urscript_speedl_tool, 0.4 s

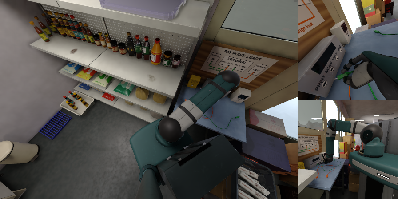R 580 818 520, 17 45 88, 89 30 -33, 0, tips 11 39 122, 27 53 124, 6 45 63. Base. Camera 867, 0 86 51, 100 0 0

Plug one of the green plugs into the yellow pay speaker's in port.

speedl(in_tool([-0.051, -0.207, 0.051, 0.28, -0.02, 0.18]), a=5)
rq_move(255)
set_thumb([-0.005, -0.026, 0.012])
set_index([-0.004, 0.027, 0.018])
set_middle([0.000, 0.000, 0.000])
set_base([0.000, 0.000, 0.000])
